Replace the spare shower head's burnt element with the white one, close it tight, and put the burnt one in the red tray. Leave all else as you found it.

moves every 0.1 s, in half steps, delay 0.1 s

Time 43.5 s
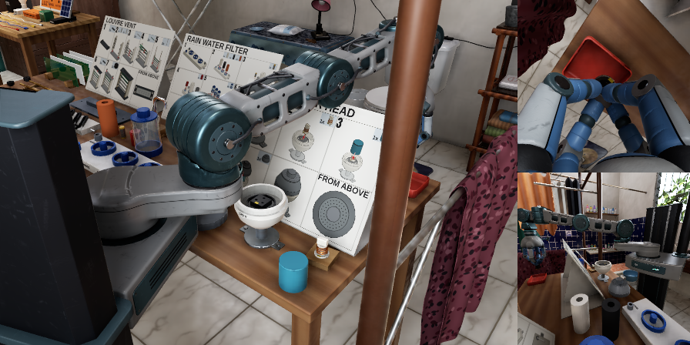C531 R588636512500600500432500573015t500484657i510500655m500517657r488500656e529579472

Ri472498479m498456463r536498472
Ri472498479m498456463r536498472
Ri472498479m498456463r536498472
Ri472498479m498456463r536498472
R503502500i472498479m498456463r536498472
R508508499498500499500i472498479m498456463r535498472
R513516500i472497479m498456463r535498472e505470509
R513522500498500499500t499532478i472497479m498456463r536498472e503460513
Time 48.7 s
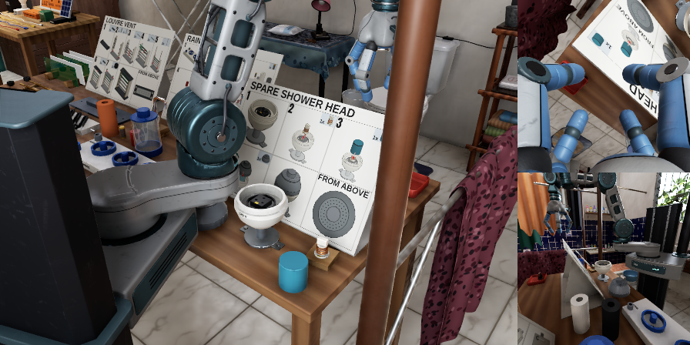C531 R558589482501600500426500568067t500457657i542500657m500543658r458500657e492524447

R466504466
R483502483
hold
R500502500
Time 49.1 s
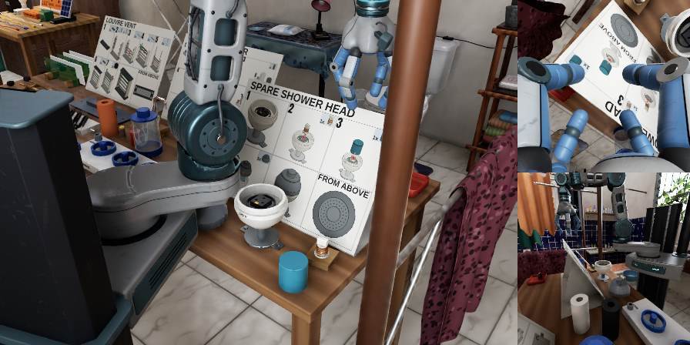C531 R552589476501600500426500567067t500457657i542500657m500543658r458500657e487522443

hold
B499500500
B491500503
B478500507
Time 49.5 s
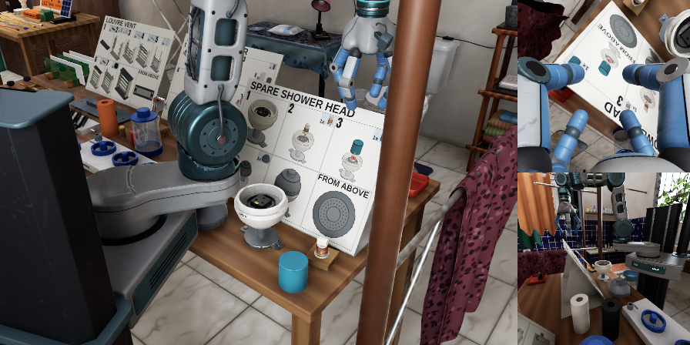C531 R552590476500600500426500567067t500457657i542500657m500543658r458500657e487522442

B465500513
B454499517
B446499520
B441499519
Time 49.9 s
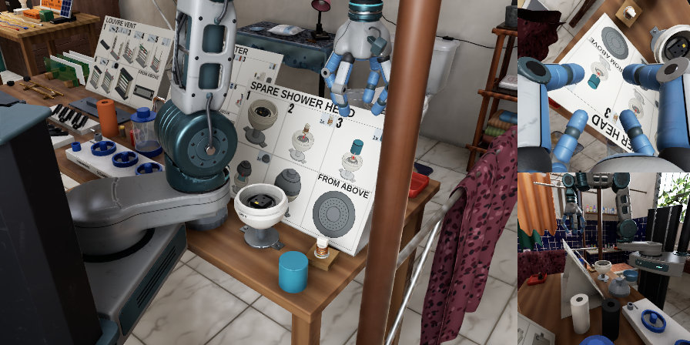C531 R545590466500600500424500565067t500457657i542500657m500543658r458500657e482522432

B441499519
B444499519
B452499516
B463499512
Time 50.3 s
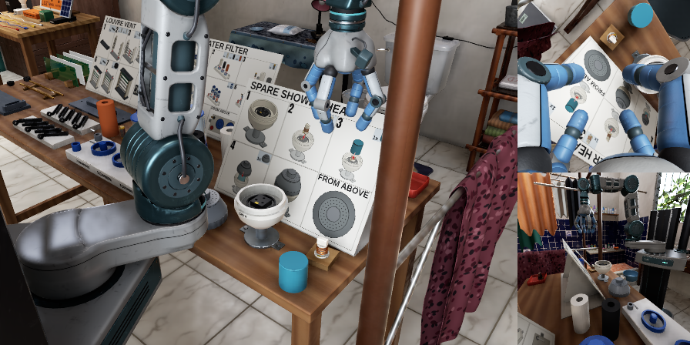C531 R534590447500600500420500559067t500457657i542500657m500543658r458500657e472522407

B476500507
B489500502
hold
hold
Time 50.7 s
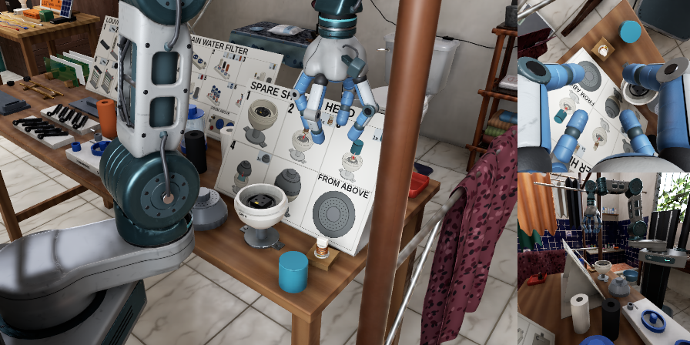C531 R531590440500600500418500558067t500457657i542500657m500543658r458500657e470522401

hold
hold
R500504500
R500516500e500516500
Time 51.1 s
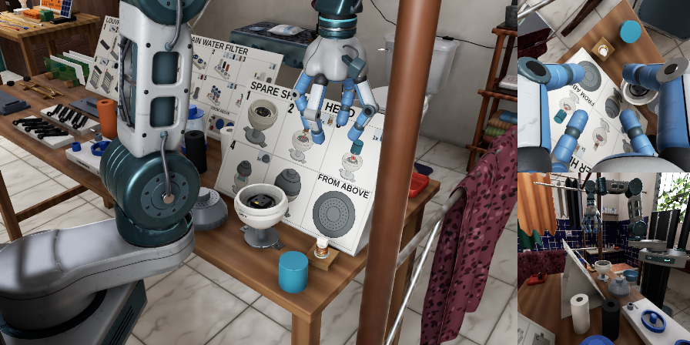C531 R531590441500600500418500558067t500457657i542500657m500543658r458500657e471522401

R500530500e500532500
R500544500e500542500
R500554500e500542500
R500550500e500542500
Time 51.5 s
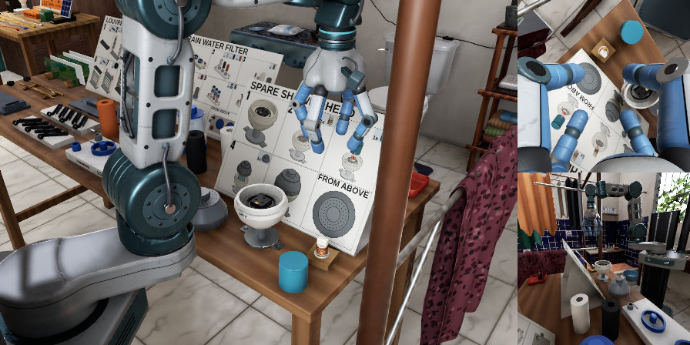C531 R531597441500600500418500558067t500457657i542500657m500543658r458500657e471530401

R500540500e500542500
R500538500e500542500
R500540500e500542500
R500542500e500542500
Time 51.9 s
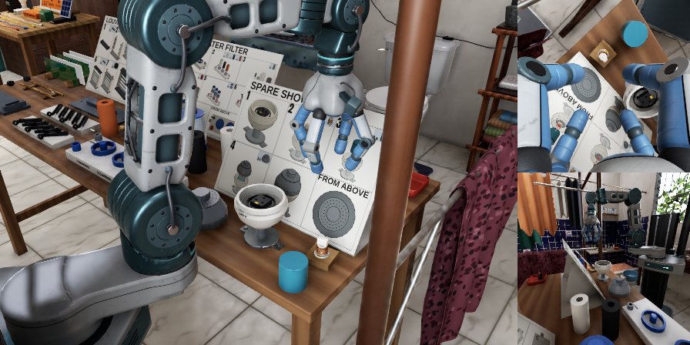C531 R531607441500600500418500558067t500457657i542500657m500543658r458500657e471539401

R500540500e500542500
R500532500e500542500
R500516500e500528500
hold
